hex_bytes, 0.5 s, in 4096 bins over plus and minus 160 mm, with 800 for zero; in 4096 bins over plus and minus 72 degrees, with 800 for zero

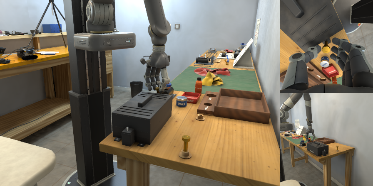R 88 308 1062, 0 100 0, -51 0 86, 32, tips 0 -29 176, 30 26 178, 0 26 179, -30 26 178. Base. Camera 440, 0 30 95, 100 0 0

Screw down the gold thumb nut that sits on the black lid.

80A7FC8048007FF91AE4080085B8018007A28018007947F98007A37FF800800800
